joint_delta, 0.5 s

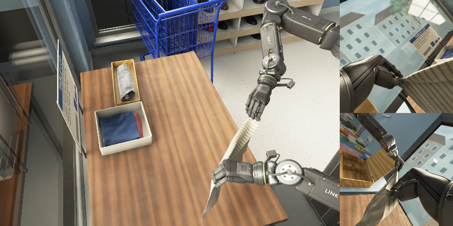R joints 100 64 -108 133 31 -26 63, 473 -84 1166, 35 36 -87, 60 62 50, 0, tips 12 31 105, 18 41 105, 2 38 106, -11 38 102, -23 40 92. L joints 83 41 -87 91 28 -30 61, 689 95 1168, 52 -24 -82, -74 34 -57, 0, tips 11 -32 105, 20 -40 105, 2 -40 106, -11 -38 102, -24 -40 92. Torso joints 843. Base. Camera 902 475 1906, -14 -66 -74, -97 24 -3

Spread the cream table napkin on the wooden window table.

R501501497494503508496500t503522491i499486493m502493496l500500500 L501493498492502501498500t503481492i497509496m502508496r500500500l500500500 B508492483
